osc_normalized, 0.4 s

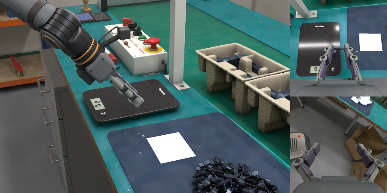R 485 -304 893, 37 68 -63, 93 -29 23, 106. L 389 575 819, 45 44 -77, 70 -71 0, 33. Camera 745 -122 1233, -37 80 -47, 91 42 -1

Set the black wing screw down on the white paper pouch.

[0.000, 0.000, 0.000, 0.000, 0.000, 0.000, -1.00, 0.486, -0.282, -0.034, 0.005, -0.005, -0.134, 0.51]
